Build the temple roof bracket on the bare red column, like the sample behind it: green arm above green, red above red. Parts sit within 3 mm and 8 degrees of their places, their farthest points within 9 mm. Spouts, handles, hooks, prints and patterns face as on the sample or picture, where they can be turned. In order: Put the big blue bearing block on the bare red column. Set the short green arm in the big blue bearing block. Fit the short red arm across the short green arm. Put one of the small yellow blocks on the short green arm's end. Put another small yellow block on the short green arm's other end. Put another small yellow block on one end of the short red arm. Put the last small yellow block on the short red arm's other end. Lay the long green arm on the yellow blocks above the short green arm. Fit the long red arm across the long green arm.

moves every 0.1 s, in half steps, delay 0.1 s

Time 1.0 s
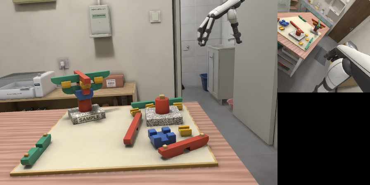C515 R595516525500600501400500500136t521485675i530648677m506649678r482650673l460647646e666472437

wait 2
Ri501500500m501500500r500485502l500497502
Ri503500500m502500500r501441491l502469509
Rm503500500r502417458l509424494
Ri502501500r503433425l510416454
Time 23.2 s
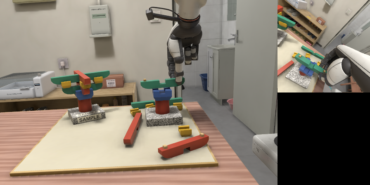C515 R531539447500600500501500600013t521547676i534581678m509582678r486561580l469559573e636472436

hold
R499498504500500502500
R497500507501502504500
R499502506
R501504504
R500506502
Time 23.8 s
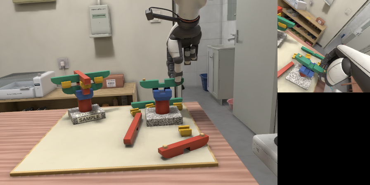C515 R530539448498600501501499600013t521547676i534581678m509582678r486561580l469559573e636472436

R500508502
R500510502
R502508502
R502504500
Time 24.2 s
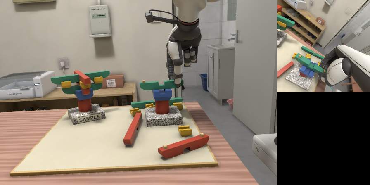C515 R530541448498600501501499600013t521547676i534581678m509582678r486561580l469559573e636472436

hold
hold
R500500502
hold
R500504502
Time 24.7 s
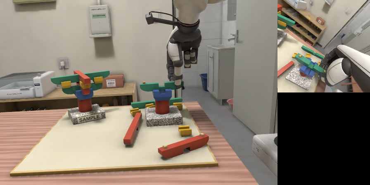C515 R530541448498600501501499600013t521547676i534581678m509582678r486561580l469559573e636472436

R500508502t504522493i498488496m499490496
R502508502t501507498i499496499m500497499
Rt500499500i500501500m500501500
R502500500t500499500i500501500m500501500
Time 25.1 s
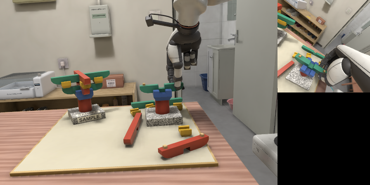C515 R530543448498600501501499600014t522546676i534582679m510582678r486561580l469559573e636472436

Rt500499500i500502500m500502500
Rt500498500i500502500m500502500
Rt500495500i500507500m500507500r500499502l500499502
R500498502i500507500r500500505l500500504
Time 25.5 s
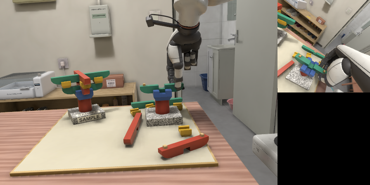C515 R530543448498600501501499600019t521544676i534585679m510585678r486561580l469559573e636472436

R500494502t500499500i500503500m500503500r500499506l500499505
R500488500t500499500i500504500m499503500r500499504l502496505
R501480496r500496506l502497505
R499468484500496500500r500497505l501499505
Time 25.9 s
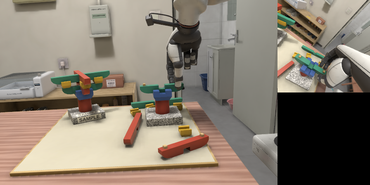C515 R530542448498600501502499600029t521540677i534591679m509591678r486560586l469557578e636472436

R497458470500492500500m500501500r500498505l500501504
R495466450500488500500r500500503l500500503
R495482434500484500500r500500503
R492502420500482498500
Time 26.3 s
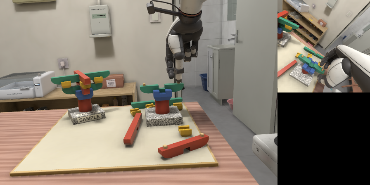C515 R530535441498600501496499600032t521540676i534594679m509593678r486557592l469556584e636472436

R491518414500480498500
R493532410498480500500
R493542412496480501500
R493552412498478498500
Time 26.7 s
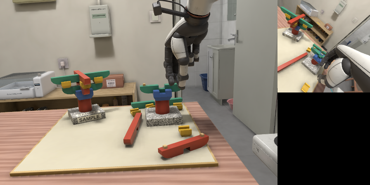C515 R528538423499600502482498598032t521539676i534594679m509593678r486557594l470555585e632472434

R493558412498478498500
R493560412496480501500
R493558414496480501500
R495550426496482499500
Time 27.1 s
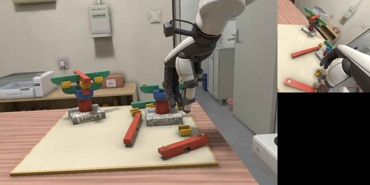C515 R526550403499600502467498594032t521539676i534594679m509593678r486557594l470555585e626472430

R496540442496486501500
R497526460496490501500
R500516478
R501506492498498500500
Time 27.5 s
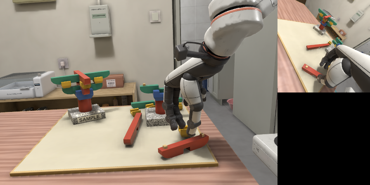C515 R524559389500600501457499590032t521539676i534594679m509593678r486557594l470555585e622474424

hold
hold
hold
R501512504
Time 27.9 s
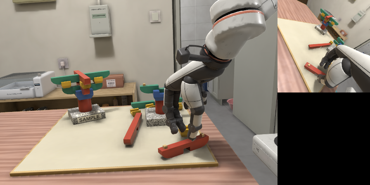C515 R524560388500600501456499590032t521539676i534594679m509593678r486557594l470555585e621474424

R499528504
R501534504
R502530502t500503500i500495499m500497500
R502520502t500505500i500493499m500495500
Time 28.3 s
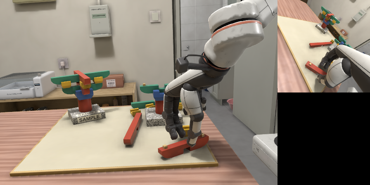C515 R524565388500600501456500590032t521539676i534594679m509593678r486557594l470555585e620474423

R500510502500502502500i500494500m500495500
Rt500504500i500496500m500495500
Rt500504500i500495500m500495500
Rt500504500i500495500m500495500
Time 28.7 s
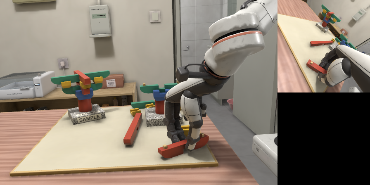C515 R524568388499600501457499590021t522545677i534586678m509587678r486557594l470555585e620474423

Rt500499500i500495500m500494500
Rt500506498i499498499m500497498r500500499l501500499
Rt501515496i498496498m500496497r500500496l501501496
Rt502521493i498494497m500494496
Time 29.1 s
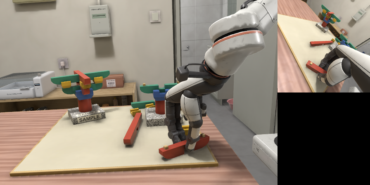C515 R524568388499600501457499590016t521544677i534582678m509583678r486557594l470555584e620474423

R501490504498498500500t502518494i499492497r500500496l501501496
R501480508498496500500t501517495i499490497m499491496r500500496l501501496
R499462520500490500500r500500496
R496448535500482500500r500501496l500501497
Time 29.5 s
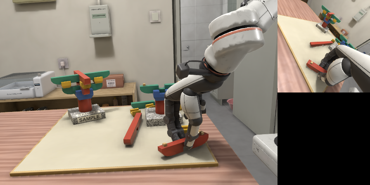C515 R524566389499600500455500589014t522548676i534584678m509584678r486557588l470557579e621474424

R495438552500474500500i498491497r500501496l500501497
R493438564500468500500
R492438570500464500500t502518495r499501496l500501497
R492438570500462500500
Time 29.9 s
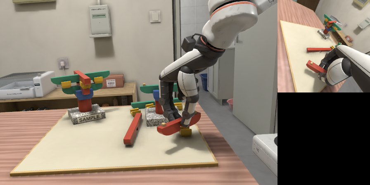C515 R523554399500600500439500580014t521548676i534583678m509584678r487558583l470558575e631472433

R492438570500462502500
R492436574500462502500r500502499l500501499
R494438574500462502500
R492440574500462502500
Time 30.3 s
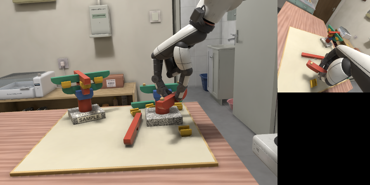C515 R521541414501600500419501559014t521548676i534583678m509584678r486559580l469559573e645472440

R492454572500464502500r499502499
R492470574500464502500
R492484574500462502500
R492496572500464502500
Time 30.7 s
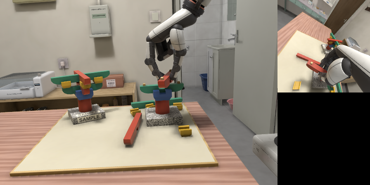C515 R519531430501600500406501533014t521548676i534583678m509584678r485561579l469560572e653473439

R492506570500466502500
R492516560500472502500
R495518541500480502500
R498516527502488502500
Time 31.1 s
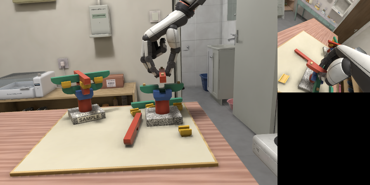C515 R517532444501600500400501508014t521548676i534583678m509584678r485561579l469560572e652473434

R500508512502494502500
R503502504
hold
hold
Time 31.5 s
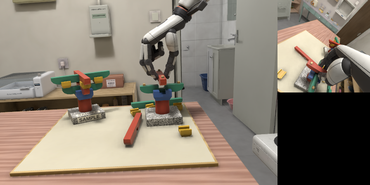C515 R517535448500600500400500501014t521548676i534583678m509584678r485561579l469560572e651473434

hold
hold
R500500498
hold
hold
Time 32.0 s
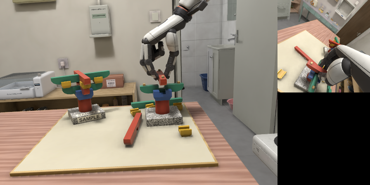C515 R517535448500600501400500501014t521548676i534583678m509584678r485561579l469560572e651473434

hold
R502500500
R502502498498500502500
R502504498
R502506500
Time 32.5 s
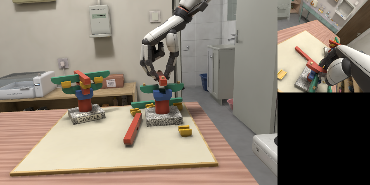C515 R517535447499600500400499501014t521548676i534583678m509584678r485561579l469560572e652473434

R502508500
R502508500
R500508500
R500508502
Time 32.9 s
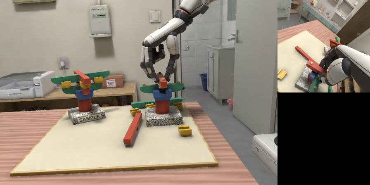C515 R517537447499600500400499501014t521548676i534583678m509584678r485561579l469560572e652473434

R500508502
R502508502
R502506500
hold
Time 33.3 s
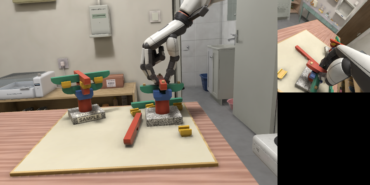C515 R517539447499600500400499501014t521548676i534583678m509584678r485561579l469560572e652473434

hold
Rt501513496i499493498m500494498
Rt500504499i500498499m500498499
Rt500499500i500501500m500501500
Rt500499500i500501500
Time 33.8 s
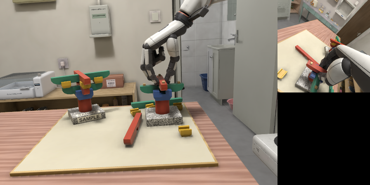C515 R517539447499600500400499501015t521547676i534583678m509584678r485561579l469560572e652473434

Rt500498500i500502500m500501500
Rt500498500i500502500m500502500
R500498500t500494500i500507500m500506500r500499502l500499502
R500496502t500493500l500500504
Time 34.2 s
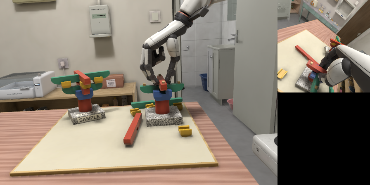C515 R517539447499600500400499501020t521545676i534586678m509587678r485561580l469560572e652473434

R500486502r500497508l500498505
R502478502500502502500t501500500r500498505l502497508
R502474500500512502500r501496506l502496505
R502476500500524500500t500502500r501498505l501498504
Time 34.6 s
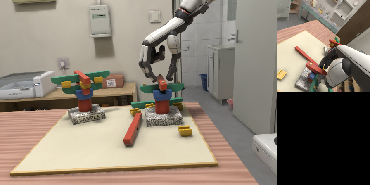C515 R517536447499600500400499503030t521540676i534592678m509592678r486558587l469557580e653473434

R502484500498538498500r500499504l500500503
R502496500498548498500l500500502
R502500498500554498500r500501502l501500502
R502500498502560498500r500501502
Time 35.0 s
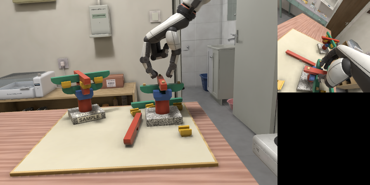C515 R518533447499600498406499534029t521541676i534592678m509592678r486556592l469555584e654473435

R500500500502566498500r500501502
R498500500502572498500
R498502500502580498500
R498502500501586496500
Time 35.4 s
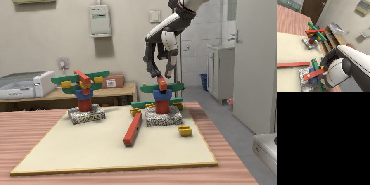C515 R518533447498600499435499576029t521541676i534592678m509592678r486557594l470555585e648472438

R500502500501590496500
R500502500501578496500
R498502500501554494500
R498500502501532494500
